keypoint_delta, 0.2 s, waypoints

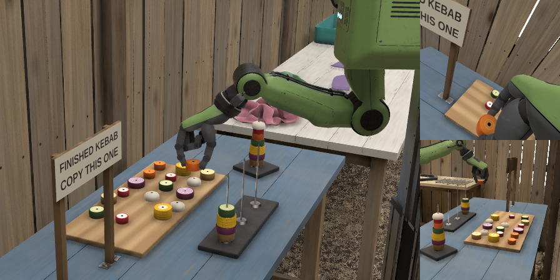R -17 599 1464, -7 98 -19, -96 -1 29, 16, tips 15 26 124, 15 69 125, 7 45 63, -10 43 55. Base. Camera 802, 1 35 94, 100 -3 0

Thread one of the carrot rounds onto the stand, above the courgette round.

R546492494490499503518500493t500507498i501493499m500500500r500500500 B500500500
